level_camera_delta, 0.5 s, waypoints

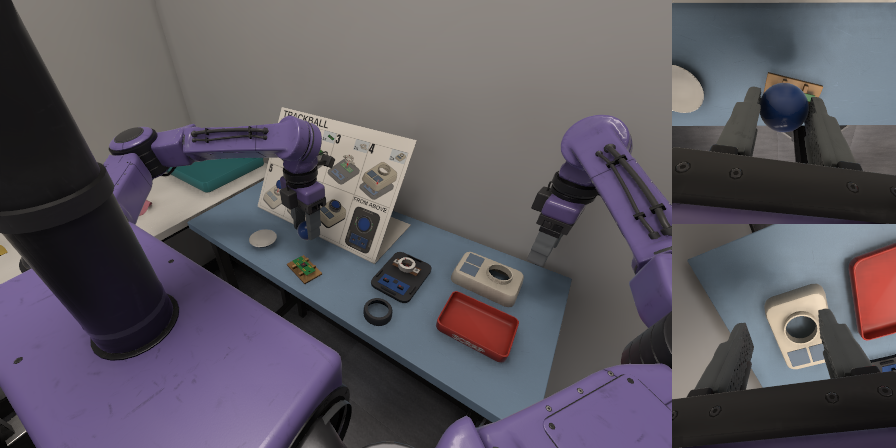R 392 416 453, 0 100 0, -71 0 -70, 62. L -76 445 567, 1 100 0, 67 0 -74, 43. Base. Camera 1348, -1 61 79, 100 2 0

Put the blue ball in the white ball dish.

R500499501500500500500 L386514560501500500497 B501500500
